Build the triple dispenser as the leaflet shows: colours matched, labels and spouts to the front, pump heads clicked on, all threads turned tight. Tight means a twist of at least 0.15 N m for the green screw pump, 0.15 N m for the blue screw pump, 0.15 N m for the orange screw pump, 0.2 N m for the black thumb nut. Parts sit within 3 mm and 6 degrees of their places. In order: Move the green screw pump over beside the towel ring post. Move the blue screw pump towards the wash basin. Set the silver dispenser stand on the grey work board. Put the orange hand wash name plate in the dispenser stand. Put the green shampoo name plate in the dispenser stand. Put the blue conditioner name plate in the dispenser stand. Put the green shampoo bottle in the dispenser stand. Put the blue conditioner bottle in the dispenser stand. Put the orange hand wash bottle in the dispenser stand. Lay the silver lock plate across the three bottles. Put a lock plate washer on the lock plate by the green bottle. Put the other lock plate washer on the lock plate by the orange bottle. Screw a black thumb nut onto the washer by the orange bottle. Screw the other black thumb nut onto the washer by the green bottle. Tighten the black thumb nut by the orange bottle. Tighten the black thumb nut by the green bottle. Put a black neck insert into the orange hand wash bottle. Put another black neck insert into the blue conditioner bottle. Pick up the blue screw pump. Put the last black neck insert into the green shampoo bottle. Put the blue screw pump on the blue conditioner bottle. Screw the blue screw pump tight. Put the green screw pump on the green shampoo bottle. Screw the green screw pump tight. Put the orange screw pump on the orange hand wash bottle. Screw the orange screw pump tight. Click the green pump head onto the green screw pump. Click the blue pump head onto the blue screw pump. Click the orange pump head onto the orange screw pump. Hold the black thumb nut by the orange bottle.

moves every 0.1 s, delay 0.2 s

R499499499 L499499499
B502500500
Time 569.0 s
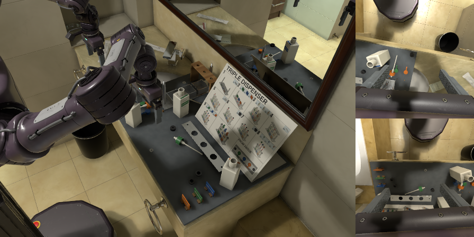C547 R481688431500600500441500581110e469602358 L420700517500600500441500581110e347612519

B507499498
B515498496
B522497495
R503502500 B529497494
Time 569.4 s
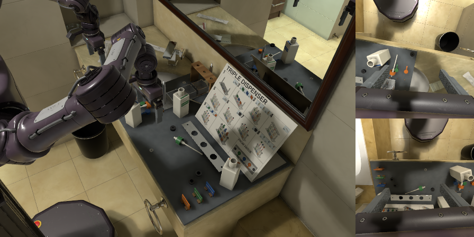C547 R482688431500600500441500581110e470602358 L421700518500600500441500581110e348612520

B534496492
B539495491
B542494490
B544494489
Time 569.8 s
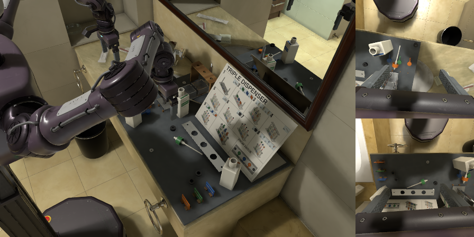C547 R496688435500600500443500582110e480602363 L436700524500600500443500582110e362612526

B545494489
B546495489
B545495490
B542495490
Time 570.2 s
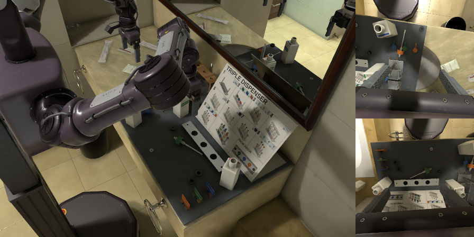C547 R514688440500600500446500584110e496602368 L458700530500600500446500584110e383612535

B538495491
B534496492
B529496493
B522497495
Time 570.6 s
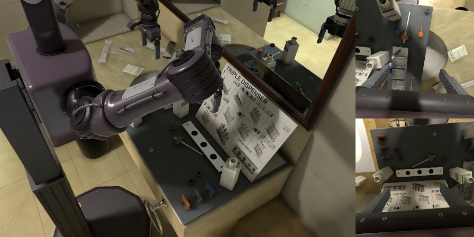C547 R532688445500600500448500586110e512602372 L478700536499600500448500586110e404612544

B515498497
B508499498
hold
hold
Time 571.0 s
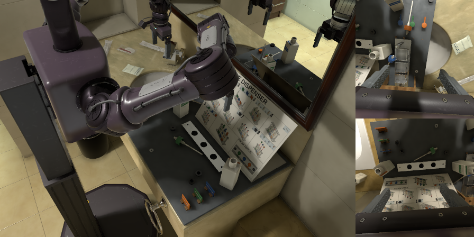C547 R541688446500600500450500586110e520602375 L488700539499600500450500586110e415612548

hold
hold
hold
hold
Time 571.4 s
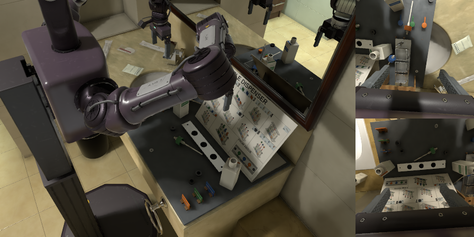C547 R540688446500600500450500586110e521602375 L488700538500600500450500586110e416612548

hold
hold
hold
hold
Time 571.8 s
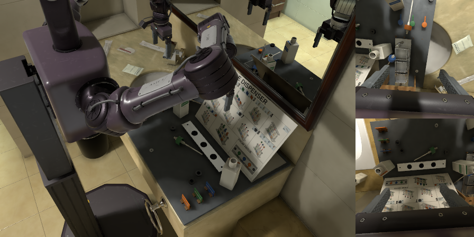C547 R541688446500600500450500586110e521602375 L488700539500600500450500586110e416612548

R496506500500494500460
R492515502500487500460
R486527505500477500460
R481537507501467500500
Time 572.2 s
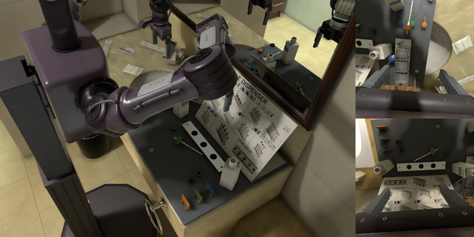C547 R539690446500600500444500583110e521602375 L488700539500600500450500586110e416612548

R477544508501461501460
R476546508501458501471e512520519
R476547508501457500500
R476548508501457500500e511524524
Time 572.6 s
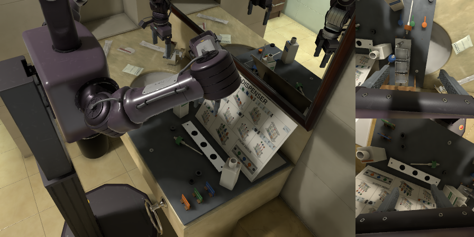C547 R531707450499600500410499544070e525607380 L488700539500600500450500586110e416612548

R476547509502458500500e510526525
R475547509502458500500e507525528
R476546508501458500500e505526530
R477544508501460500500e505531526
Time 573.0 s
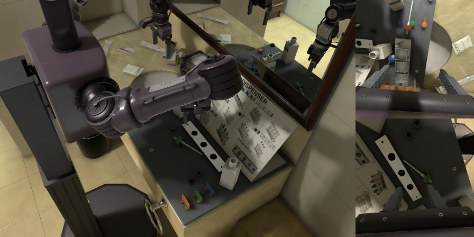C547 R521729454498600501402498480054e529617390 L488700539500600500450500586110e416612548

R481538507502465500500e503530521
R485531505502472500500e502527514
R489520503501481500500e502523508
R493511501501489499500e502516502
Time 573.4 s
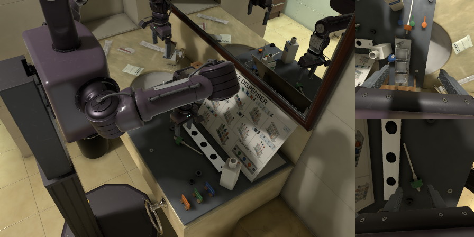C547 R511749458498600501432499426054e531632403 L488700539500600500450500586110e416612548

R497505500501495499500
hold
hold
hold
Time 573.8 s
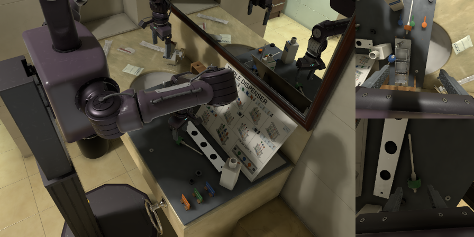C547 R509753459498600501441500420054e532637404 L488700539500600500450500586110e416612548

hold
R499499498
hold
R500499498
R500499498
hold
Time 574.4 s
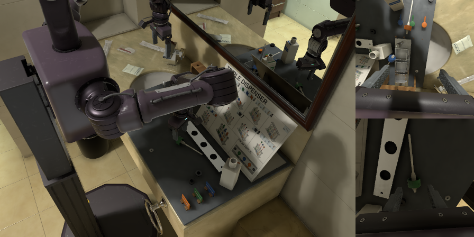C547 R509752459498600501440500420054e532636404 L488700539500600500450500586110e416612548

hold
R500508500e501513500
R500517501e502523499
R499523500
R499524500e500523502 Le503500500
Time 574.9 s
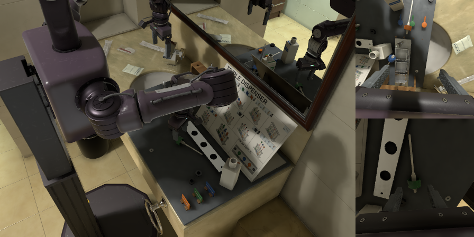C547 R509754459498600501440500420054e532638403 L488700539500600500450500586110e416612548

R499520499e500523498
R499515499e499517500
R499508499
hold
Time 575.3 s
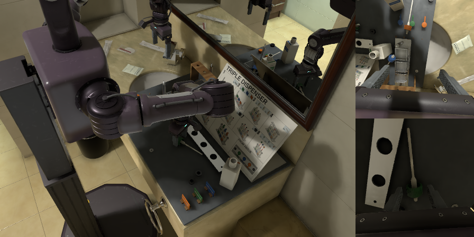C547 R509764459498600501440500420054e532649403 L488700539500600500450500586110e416612548

hold
hold
R500499499500500500460
R500499499500499500460
R500499499500499500460
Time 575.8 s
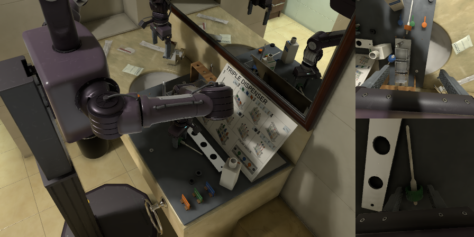C547 R509766459498600501440500420054e532651404 L488700539500600500450500586110e416612548

hold
R499500499501500500460
R499500499501500500465
R499498498
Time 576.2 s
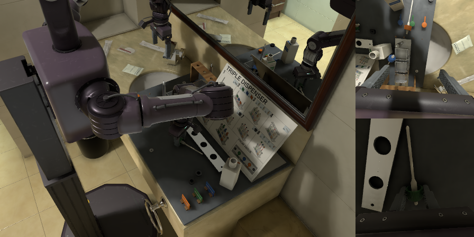C547 R509766459498600501441500419035e532650404 L488700539500600500450500586110e416612548

R499490497500499500500
R499482495500494500500
R497482486500479500500
R496487475500465499500e504489483 Le503500500
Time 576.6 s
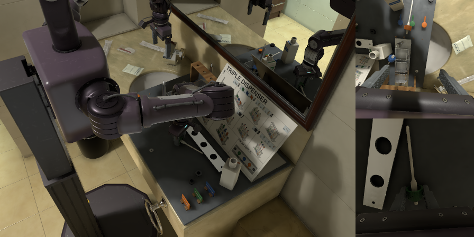C547 R509763459498600502443501418035e532649403 L488700539500600500450500586110e416612548

R495494469500457499500e505499475
R494499467500454499500e504501475
R494500467500453499500e502504474 Le504500500
R494501468500452499500e500507472
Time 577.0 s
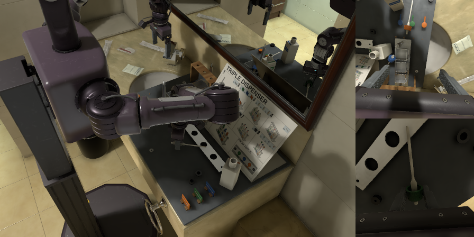C547 R507759448498600501494501400035e534645395 L488700539500600500450500586110e416612548

R493501467500452499500e500506470
R494500467499453499500e500505470
R494501467499452500500e497510466
R494501468499452500500e495511465
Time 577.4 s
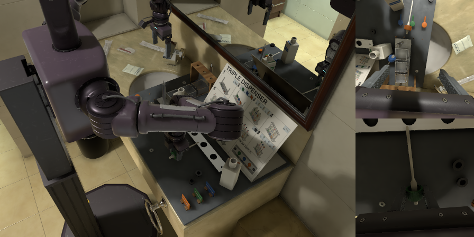C547 R505759434500600500562500422035e535647382 L488700539500600500450500586110e416612548

R494500468500453500500e492507465
R494500467499452500500e490507465
R494500468499452500500e487509461
R494502470499455500500e486508463
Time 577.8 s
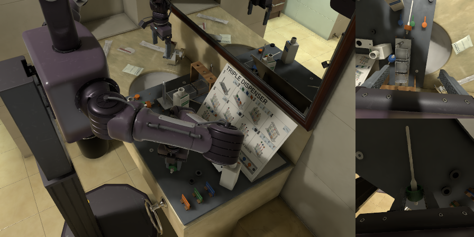C547 R502759419500600499599500483035e532651366 L488700539500600500450500586110e416613548

R495507475499464500500e487508471
R496511483499474500500e492507484
R498514492500486500500e497505496
R499514497e500504502
